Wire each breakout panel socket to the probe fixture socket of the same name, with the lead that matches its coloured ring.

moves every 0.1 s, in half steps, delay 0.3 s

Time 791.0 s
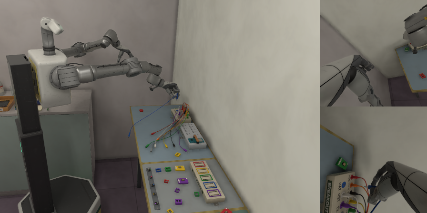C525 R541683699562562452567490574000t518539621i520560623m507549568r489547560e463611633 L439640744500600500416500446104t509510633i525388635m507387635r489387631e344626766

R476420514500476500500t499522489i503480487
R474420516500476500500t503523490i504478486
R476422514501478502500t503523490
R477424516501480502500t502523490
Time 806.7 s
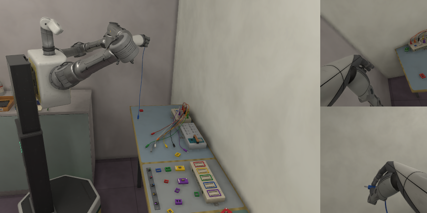C525 R481582656543541581588460474000t518539622i520560624m507549568r489547560e463565540 L439640744500600500416500446104t509510633i525388635m507387635r489387631e344626766

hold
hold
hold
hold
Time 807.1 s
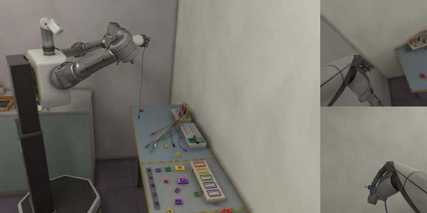C525 R481582656543541581588460474000t518539622i520560624m507549568r489547560e463565540 L439640744500600500416500446104t509510633i525388635m507387635r489387631e344626766

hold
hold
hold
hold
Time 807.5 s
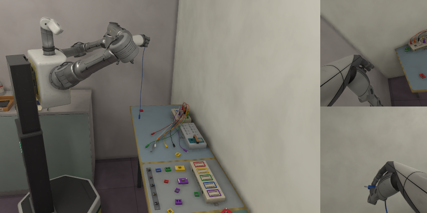C525 R481582656543541581588460474000t518539622i520560624m507549568r489547560e463565540 L439640744500600500416500446104t509510633i525388635m507387635r489387631e344626766

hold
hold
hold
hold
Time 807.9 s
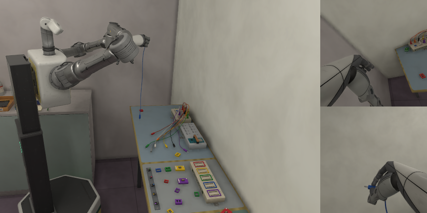C525 R481582656543541581588460474000t518539622i520560624m507549568r489547560e463565540 L439640744500600500416500446104t509510633i525388635m507387635r489387631e344626766

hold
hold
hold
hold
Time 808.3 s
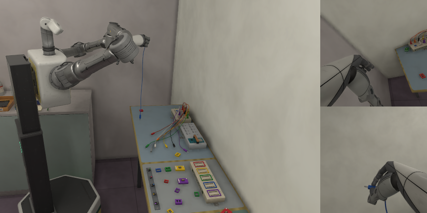C525 R481582656543541581588460474000t518539622i520560624m507549568r489547560e463565540 L439640744500600500416500446104t509510633i525388635m507387635r489387631e344626766

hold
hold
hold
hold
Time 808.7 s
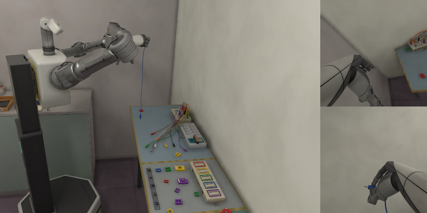C525 R481582656543541581588460474000t518539622i520560624m507549568r489547560e463565540 L439640744500600500416500446104t509510633i525388635m507387635r489387631e344626766

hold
R512518503494500499500e504502505
R529542508490498497500
R539562510483496495500
R540574512478496495500t502513495i502488494
